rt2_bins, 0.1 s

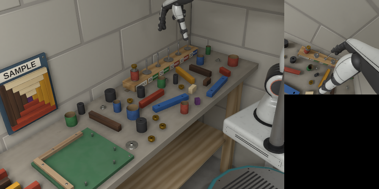R 499 202 293, 0 0 -100, 100 0 0, 136, tips 21 -16 175, 34 147 178, 9 149 178, -15 56 95, -31 55 87. Base. Camera -556 1070 832, 71 -46 -54, -57 -82 -5

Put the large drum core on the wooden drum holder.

0 125 133 125 128 128 126 21 128 132 128 128 123 128 128 123 128 128 128 128 128 128 128 128 128 128
